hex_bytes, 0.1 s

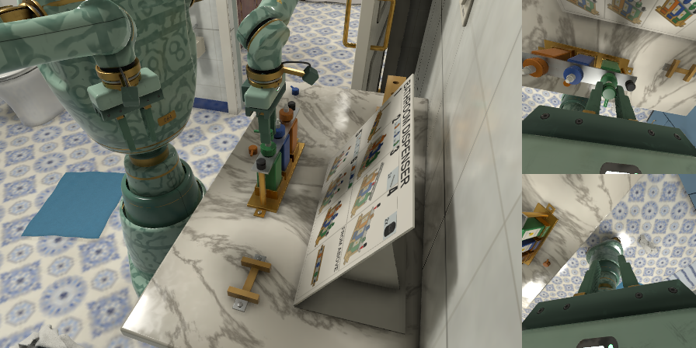R -246 417 583, 0 100 0, -78 0 -63, 33. L -5 465 654, 1 100 0, -33 0 -94, 23. Base. Camera 638, -3 66 75, 100 4 0

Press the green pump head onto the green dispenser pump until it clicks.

800800800800800800B3F7FD80082B800800800FF6800800800
